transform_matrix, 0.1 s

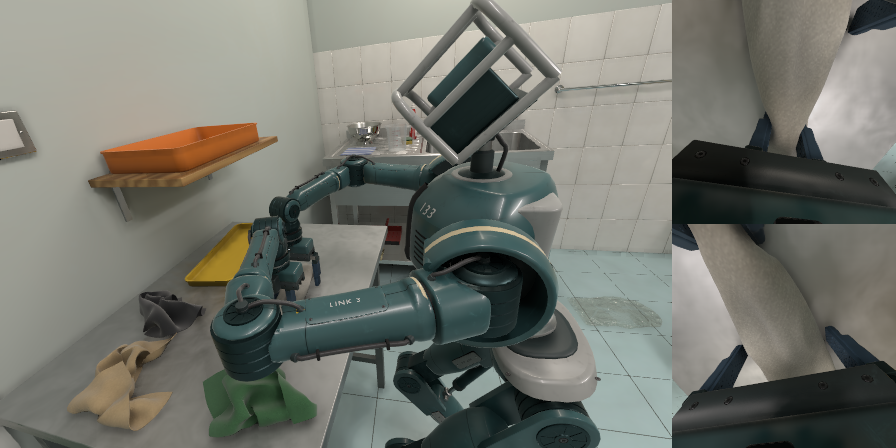R 466 -49 836, 0 1 -100, 100 -1 0, 110. L 450 70 837, 1 0 -100, -100 1 -1, 29. Base. Camera 121 606 1330, 28 -86 -42, -96 -26 -10
right matrix: 0.015 1.000 0.001 0.466 1.000 -0.015 0.011 -0.049 0.011 0.001 -1.000 0.836; gripper: 0.110
left matrix: -0.005 -1.000 0.006 0.450 -1.000 0.005 -0.004 0.070 0.004 -0.006 -1.000 0.837; gripper: 0.029
base: 0.000 0.000 0.000

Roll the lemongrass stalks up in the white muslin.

right matrix: 0.015 1.000 0.003 0.465 1.000 -0.015 0.011 -0.049 0.011 0.003 -1.000 0.836
left matrix: -0.004 -1.000 0.006 0.450 -1.000 0.004 -0.004 0.070 0.004 -0.006 -1.000 0.837; gripper: 0.028
